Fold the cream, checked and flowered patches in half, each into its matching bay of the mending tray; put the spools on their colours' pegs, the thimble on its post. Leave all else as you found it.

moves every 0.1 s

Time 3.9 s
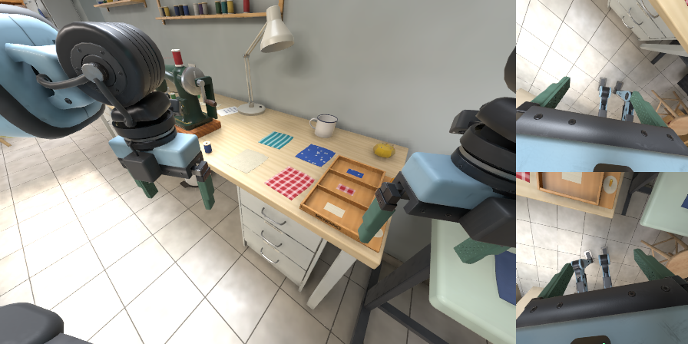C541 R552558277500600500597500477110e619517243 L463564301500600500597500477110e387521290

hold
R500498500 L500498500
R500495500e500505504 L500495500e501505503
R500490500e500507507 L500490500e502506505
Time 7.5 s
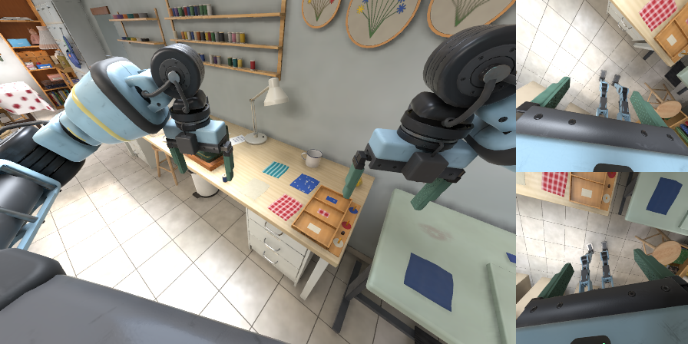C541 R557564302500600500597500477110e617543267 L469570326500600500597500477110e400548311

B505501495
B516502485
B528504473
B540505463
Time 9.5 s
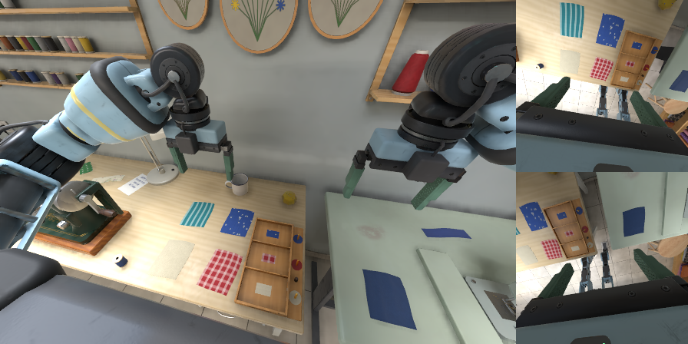C541 R557564302500600500597500477110e617543267 L469570326500600500597500477110e400548310

hold
hold
hold
R500500500 L495509499500495500496e491499496
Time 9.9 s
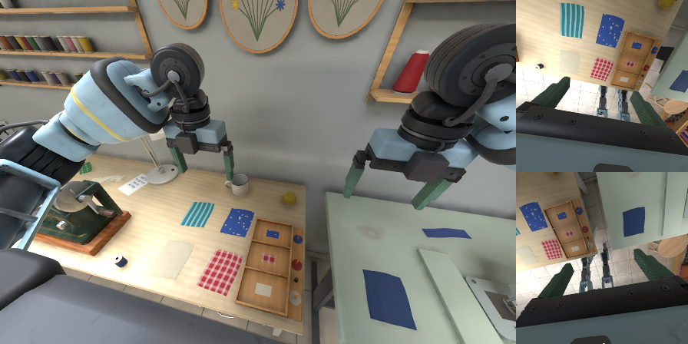C541 R557564302500600500597500477110e617543267 L469570326500600500597500477110e400548311

L489518498500490500489e482497491
L484526497500486500500e476496486
L482529497500484500493e474497484
L481532496500482500500e476503484
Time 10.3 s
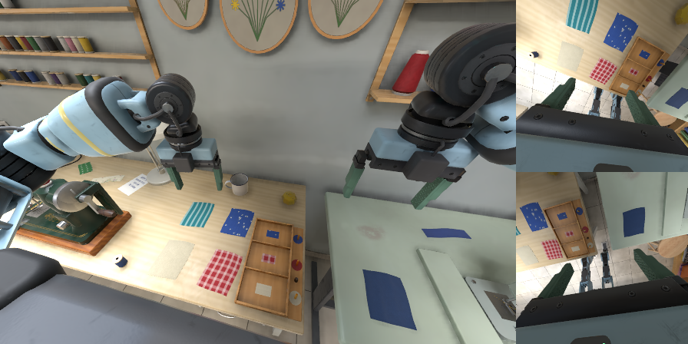C541 R557564302500600500597500477110e617543267 L462582325500600500600500500092e391546305

L480534496500482500493
L481532497501482500500
L481532496500482500494
L481532496500482500500
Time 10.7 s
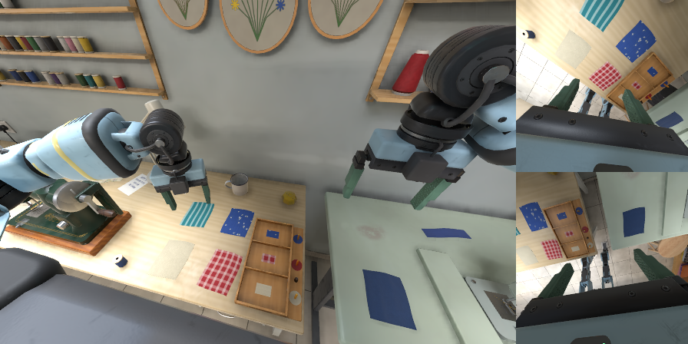C541 R557564302500600500597500477110e617543267 L453597324500600500596500528079e382552299

L480533496500483500493
L480533496500483500500
L481532496500482500493
L481532496500482500500
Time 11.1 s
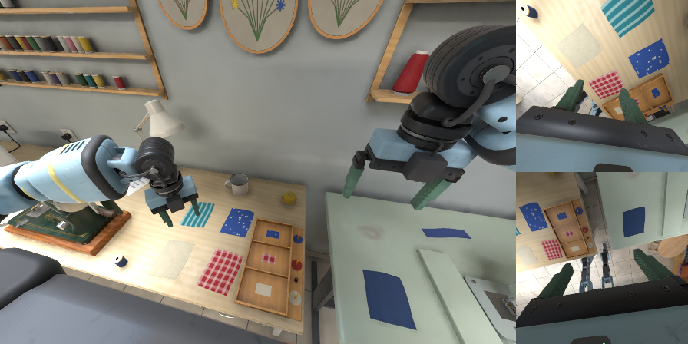C541 R557564302500600500597500477110e617543267 L445612322500600500585500553065e375557291

L481532496500482500493
L481532497501482500500
L480533497501482500493
L480533496500482500500
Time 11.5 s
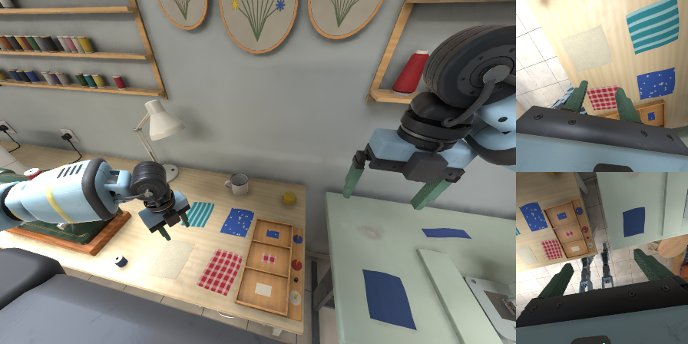C541 R557564302500600500597500477110e617543267 L436626321500600500567500574051e369560284

L481532496500483500493
L480532496500483501500
L481532496500482500494
L481532497501482500500
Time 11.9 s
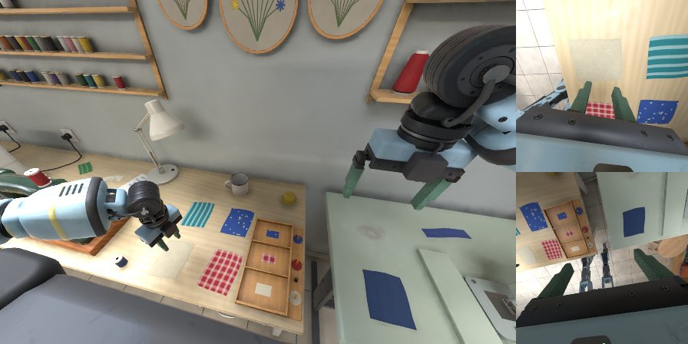C541 R557564302500600500597500477110e617543267 L428641319500600500545500590038e366562279

L481533497501483500496e497503494
L484534497500486500500e499504497
L489533498500490500500e501507500
L494528498500495500500
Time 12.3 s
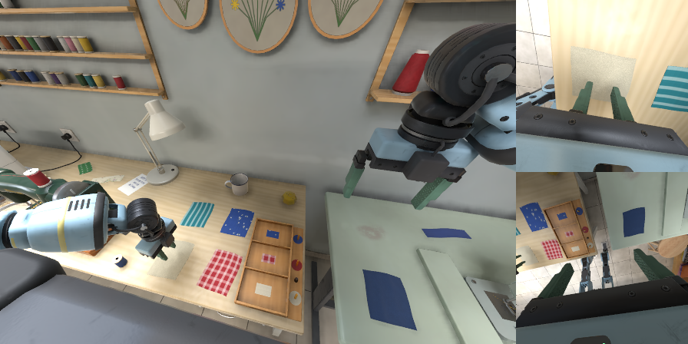C541 R557564302500600500597500477110e617543267 L422655318500600500527500596034e366564277

L498522499
L500512500
L501504500501500500500
L500500500
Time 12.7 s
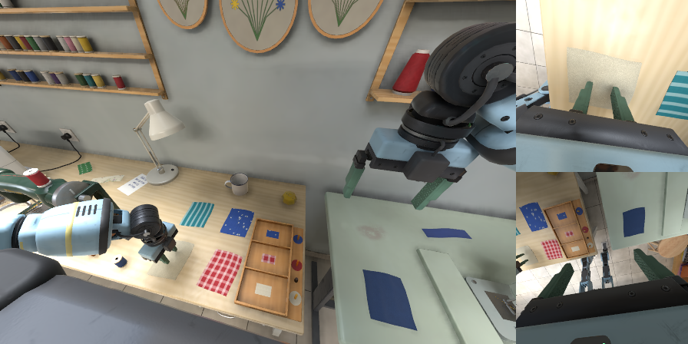C541 R557564302500600500597500477110e617543267 L422660317500600500526500596034e367567278

hold
hold
L500502502
L501505503
L501507502
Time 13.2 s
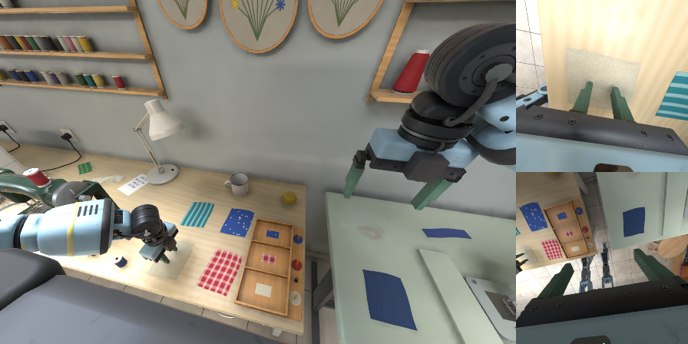C541 R557564302500600500597500477110e617543267 L422661318500600500526500596034e367567278

L501506501
L501504500
L500503500
L500503500
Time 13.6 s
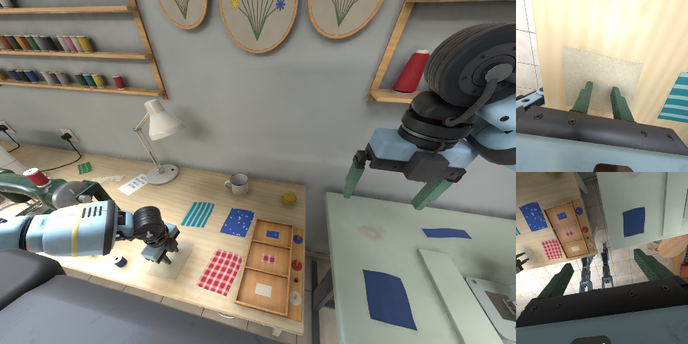C541 R557564302500600500597500477110e617543267 L422663318500600500526500596034e368568279

L500503500
L500503500
L500503500
L500503500
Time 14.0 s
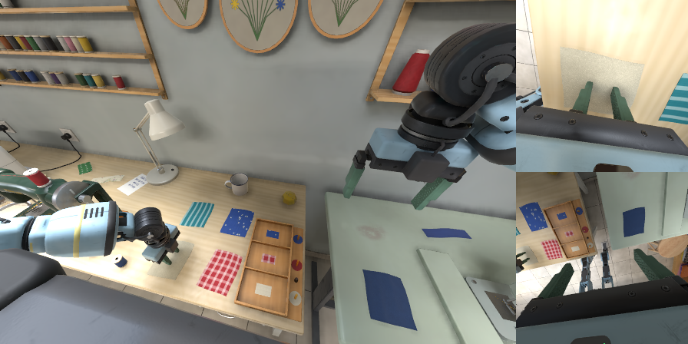C541 R557564302500600500597500477110e617543267 L422664318500600500526499596034e368569279

L500503500500500500495
hold
L499503500500500500495
hold
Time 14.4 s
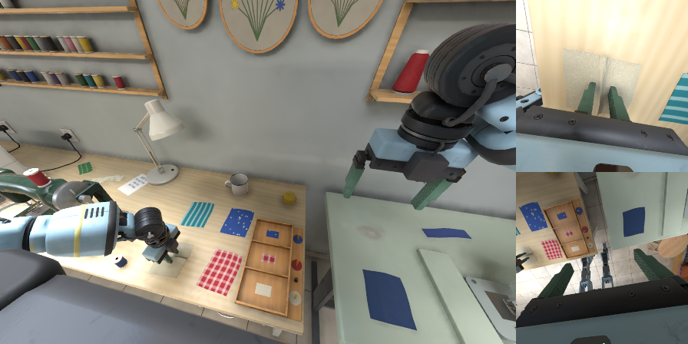C541 R557564302500600500597500477110e617543267 L422664319500600500526500596024e368569279

L499503500500500500495
hold
L499503500500500501495
hold
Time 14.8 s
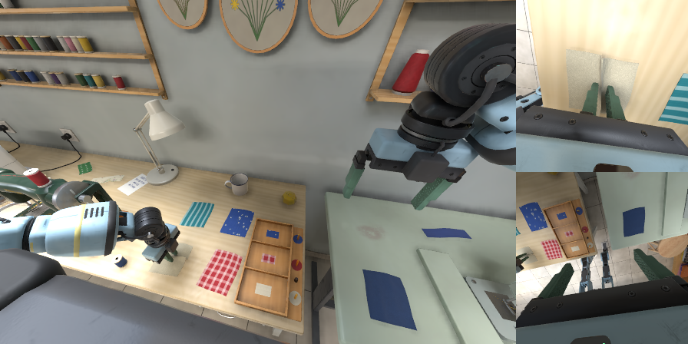C541 R557564302500600500597500477110e617543267 L422664319500600500526500596015e368569279

L500502499500500500495
hold
L500503499500500500497
hold
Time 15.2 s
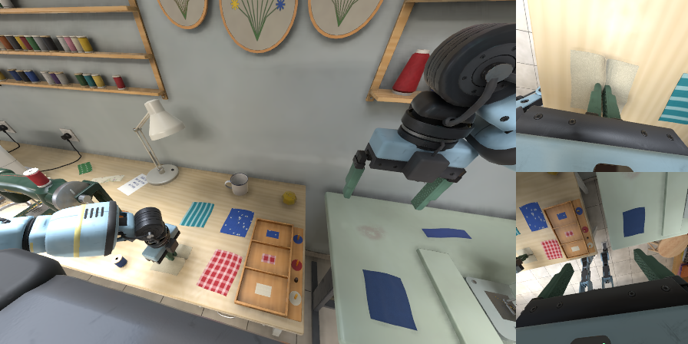C541 R557564302500600500597500477110e617543267 L422664319500600500526500596005e368569279

L500503500500500500497
hold
hold
hold
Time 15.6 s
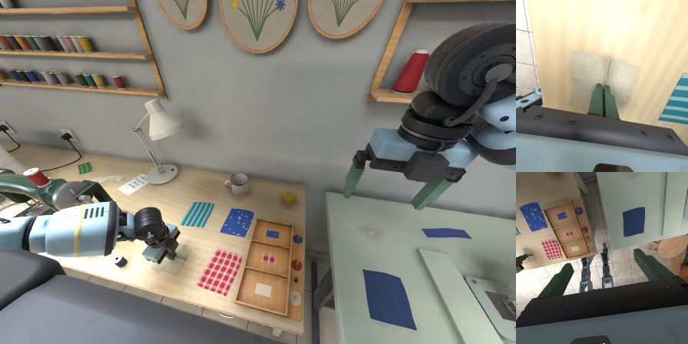C541 R557564302500600500597500477110e617543267 L422664319500600500526499596002e368569279

L500491500
L500481499500500500504
L500469500
L501462499
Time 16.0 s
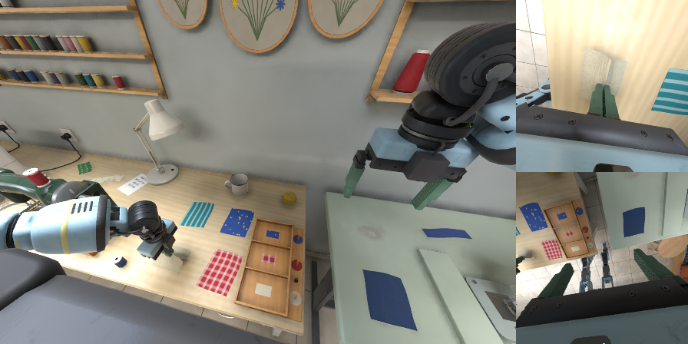C541 R557564302500600500597500477110e617543267 L422654318500600501526499596002e366566277

L508459499
L517464498499499500500
L532478496
L545492493
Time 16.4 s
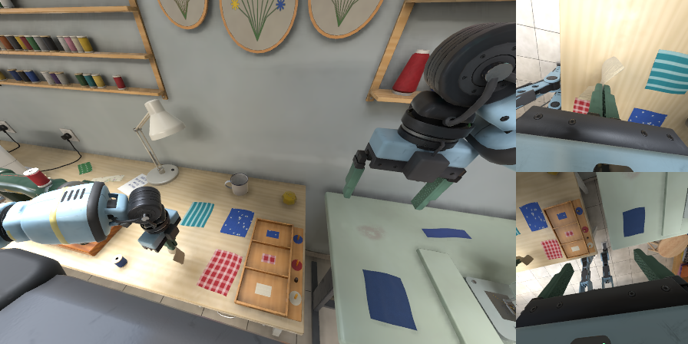C541 R557564302500600500597500477110e617543267 L432641317500600500526500597002e366563279

L551499492e526515532
L553500492500499500500
L552501492
L552501492500499500500
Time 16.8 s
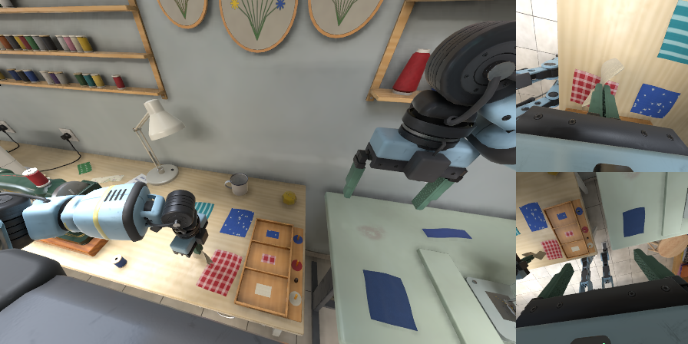C541 R557564302500600500597500477110e617543267 L455641313500600500525500597002e379570292

L552502492
L552501492
L552501492500499499500e546513523
L552501492
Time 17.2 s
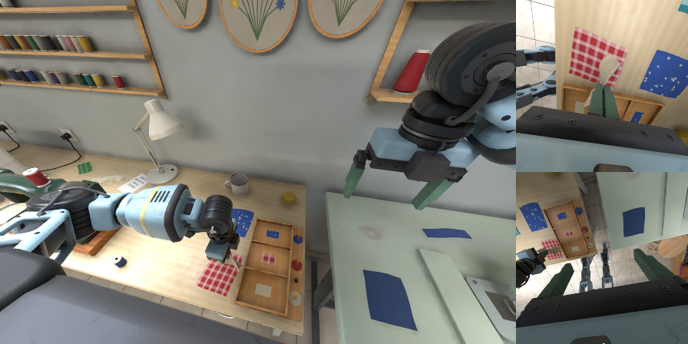C541 R557564302500600500597500477110e617543267 L478641309500600500523500597002e398578304

L551501492500499500500
L551501491
L549500492
L544501493
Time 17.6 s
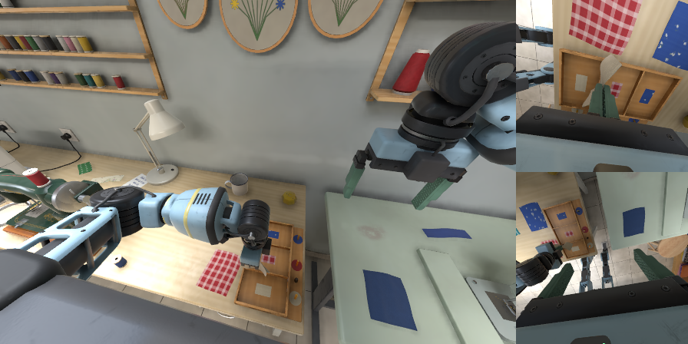C541 R557564302500600500597500477110e617543267 L500642305499600500523500597002e420583310

L532504495500499500500
L518507497
L507505499
L502502499
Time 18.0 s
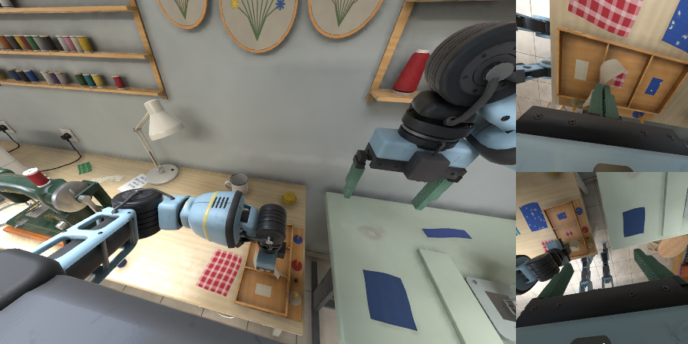C541 R557564302500600500597500477110e617543267 L507644304499600500522500598002e430585310

hold
hold
hold
hold
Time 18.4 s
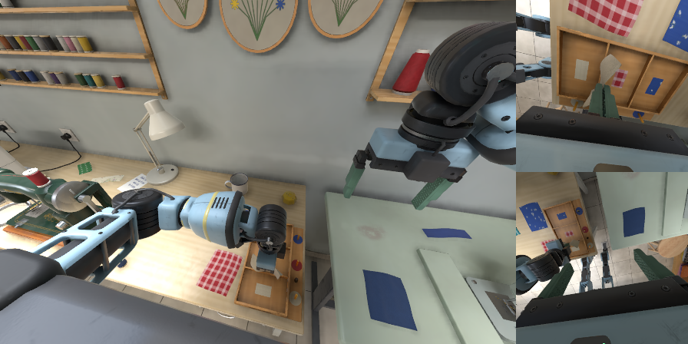C541 R557564302500600500597500477110e617543267 L507644304499600500522500598002e430585310

hold
hold
hold
hold
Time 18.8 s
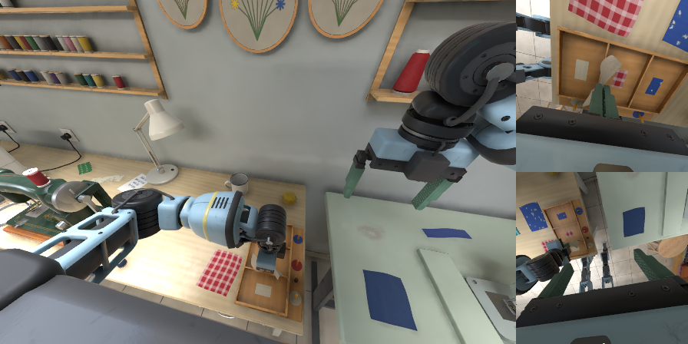C541 R557564302500600500597500477110e617543267 L507644304499600500522500598002e430585310

hold
hold
hold
L499508496
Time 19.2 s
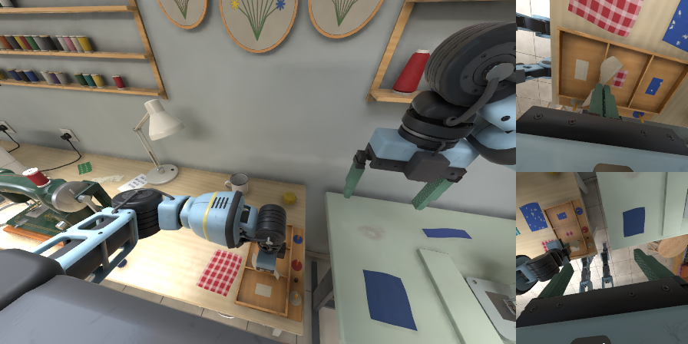C541 R557564302500600500597500477110e617543267 L507644304500600500522500598002e430585310

L497515491500500499500
L496518486
L496518483
L496518481
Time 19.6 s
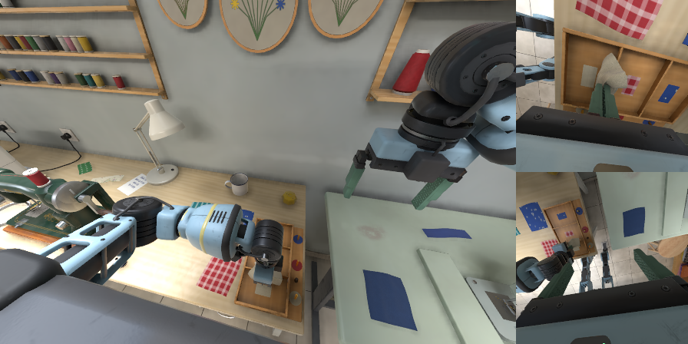C541 R557564302500600500597500477110e617543267 L505652298500600500522500598002e429589308

L496517481
L496517481
L496516481
L496513482
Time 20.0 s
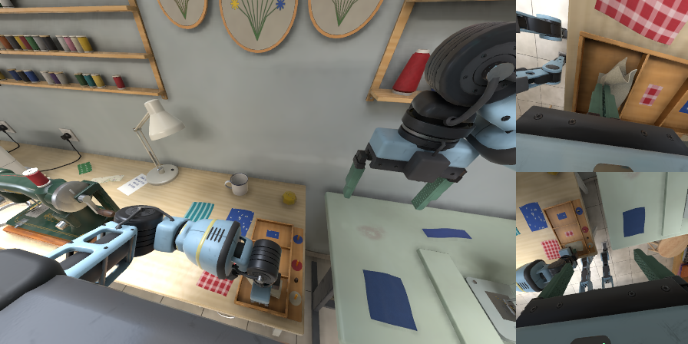C541 R557564302500600500597500477110e617543267 L503659289500600500522500598002e428594305

L496511484500500500514
L498506491
L499502497
hold
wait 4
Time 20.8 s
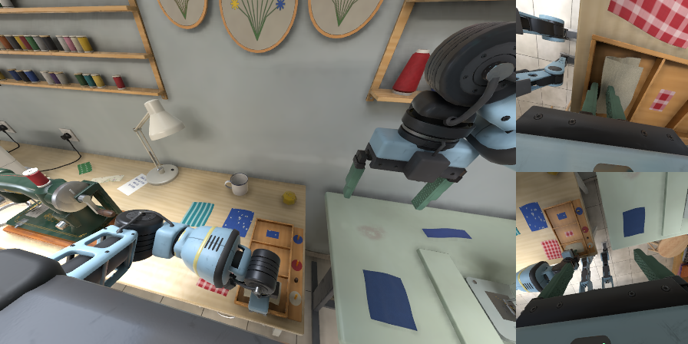C541 R557564302500600500597500477110e617543267 L503661286500600500522500598016e427596303

L500489500
L500478500
L500469501
L497465503500501500504
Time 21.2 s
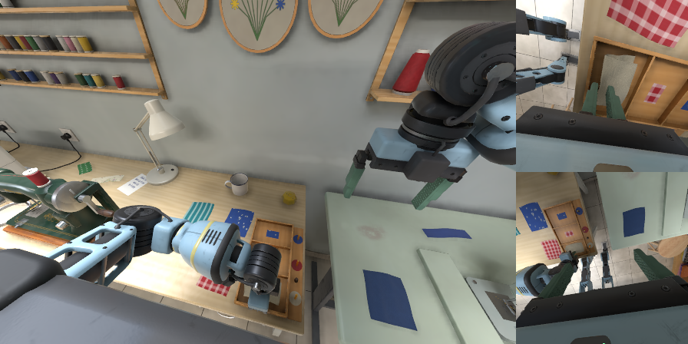C541 R557564302500600500597500477110e617543267 L502653286501600500522500598016e427593305

L483472510500503500500
L468486518500504501506
L459500523500505501500
L455508526500506500505
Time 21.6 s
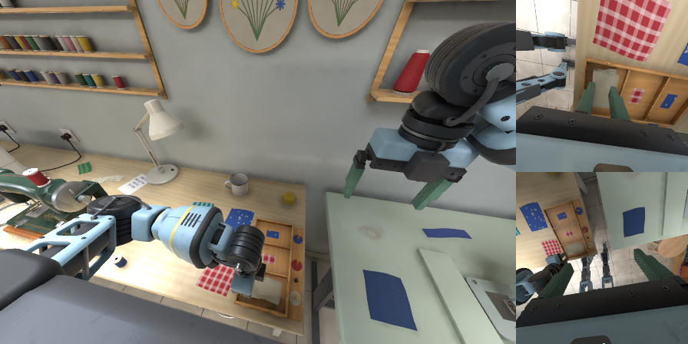C541 R557564302500600500597500477110e617543267 L491646293500600500527500596026e414586306

L454512527500507500500e453483490
L455513526500507501503
L462517522500505501500
L471522516500504500500
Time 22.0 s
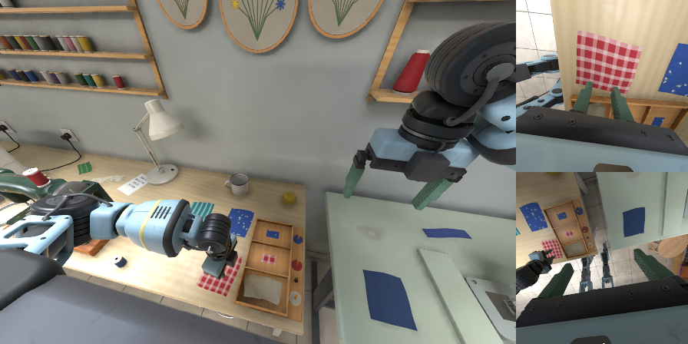C541 R557564302500600500597500477110e617543267 L472652304500600500536500593034e396580301

L484523509
L495520503
L500513500
hold
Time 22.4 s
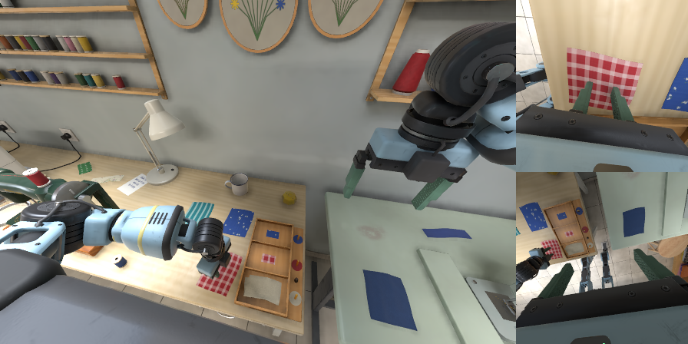C541 R557564302500600500597500477110e617543267 L468660307500600500538500592034e394582299

hold
hold
L500501500
L501504501
L501507502
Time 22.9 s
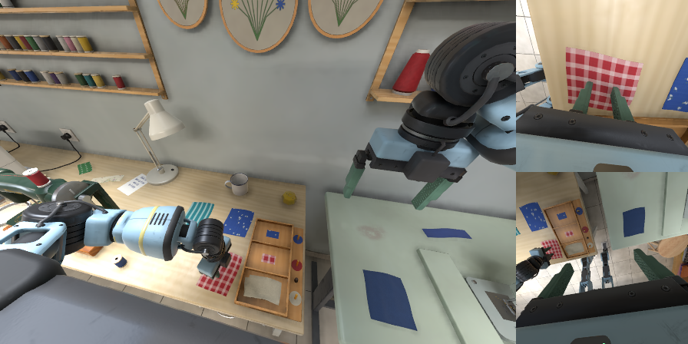C541 R557564302500600500597500477110e617543267 L468661307500600501538499592034e394583299

L500507501500499500500
L499505501
L500503501
L500503500
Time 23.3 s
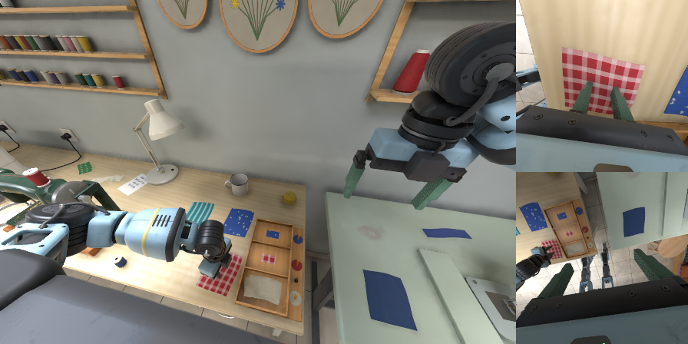C541 R557564302500600500597500477110e617543267 L468663307500600500537500593034e395584299

L500503500
L500503500
hold
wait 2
L500503500500500500495
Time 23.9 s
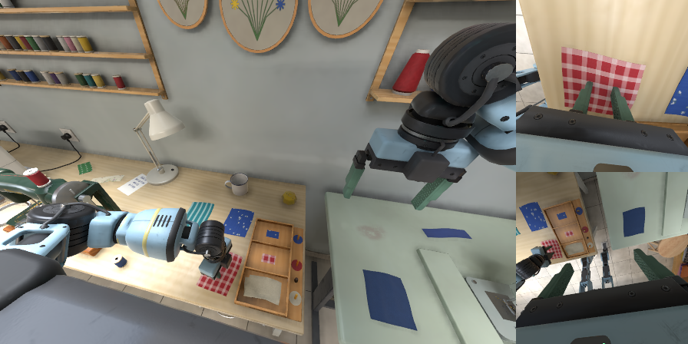C541 R557564302500600500597500477110e617543267 L468664307500600500537500593034e395584299

hold
L500502500500500500495
L499502500500500500495
hold
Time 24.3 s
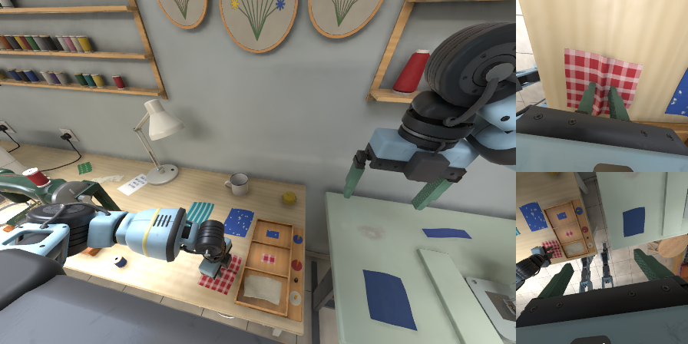C541 R557564302500600500597500477110e617543267 L468664307500600500538500593024e395584299

L499503500500500500495
hold
L499503500500500501495
hold
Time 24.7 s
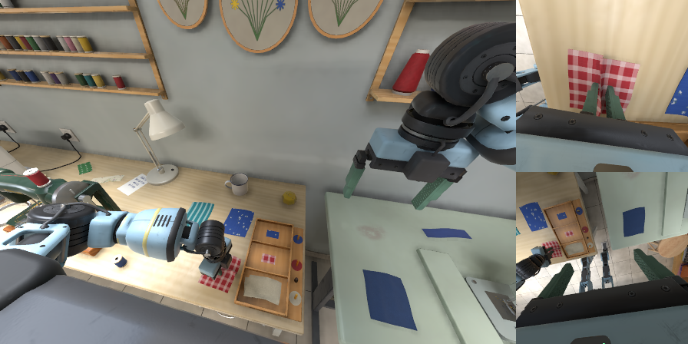C541 R557564302500600500597500477110e617543267 L468664307500600500538500593015e395584299

L500502500500500500495
hold
L499503500500500500497
hold
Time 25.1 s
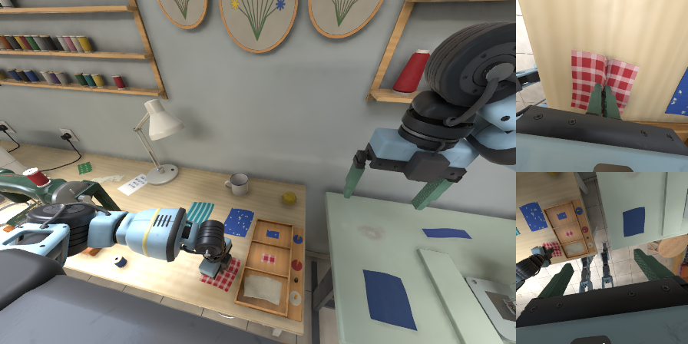C541 R557564302500600500597500477110e617543267 L468664307500600500538500593005e395584299

L499503500500499500497
hold
hold
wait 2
L500492500500500501504
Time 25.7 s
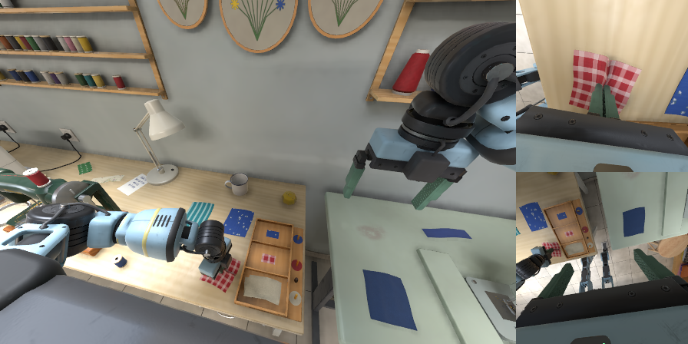C541 R557564302500600500597500477110e617543267 L468664307500600500537500593002e395584299

L500482500
L500470501
L501463500
L506459502
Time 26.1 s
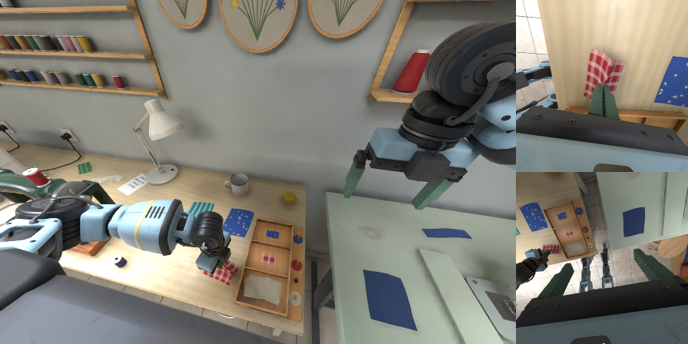C541 R557564302500600500597500477110e617543267 L468652307500600500537500593002e393579300

L512463506500499500500
L526477513500497500500
L539490519500496500500
L545498522500495500500
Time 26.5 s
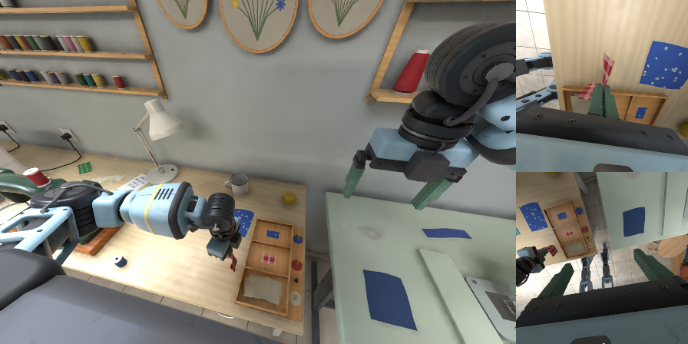C541 R557564302500600500597500477110e617543267 L479641312500600500534500594002e402577306

L546500523500495500500e546502517
L545501522500495500500
L545501522501495500500
L543502520500496500500
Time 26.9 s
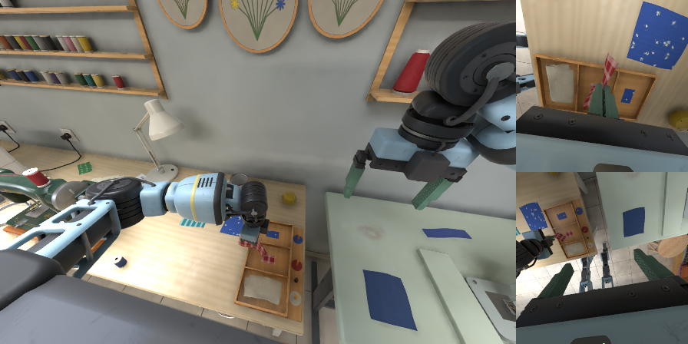C541 R557564302500600500597500477110e617543267 L499641322499600500526500596002e423578312

L539502519500496499500
L527504514501497499500
L515507508
L506506503
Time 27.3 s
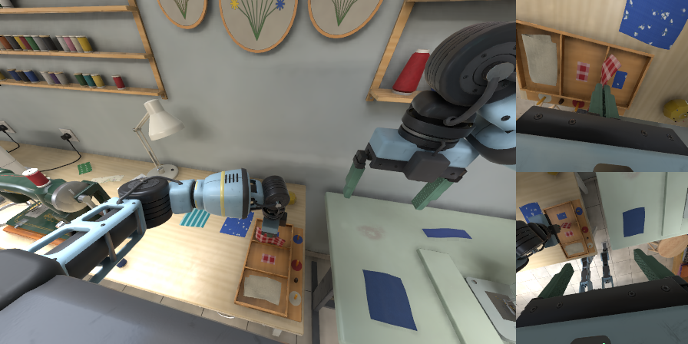C541 R557564302500600500597500477110e617543267 L511643328499600500523500597002e436579313

hold
L500500500
hold
hold
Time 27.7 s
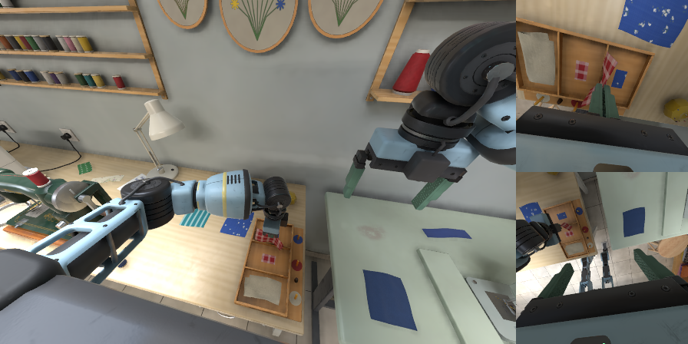C541 R557564302500600500597500477110e617543267 L512643328500600500523500597002e437579313

hold
hold
hold
hold
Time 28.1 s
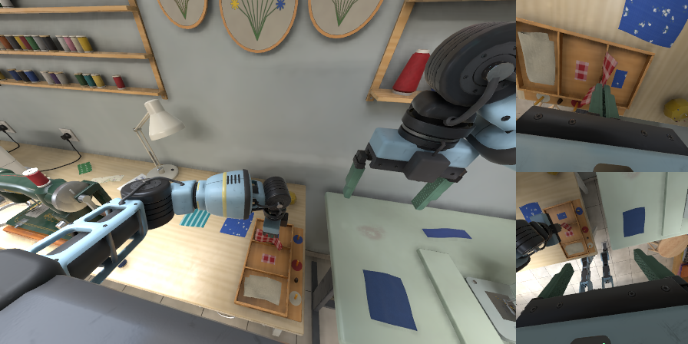C541 R557564302500600500597500477110e617543267 L512643328500600500523500597002e437579313

hold
hold
hold
hold
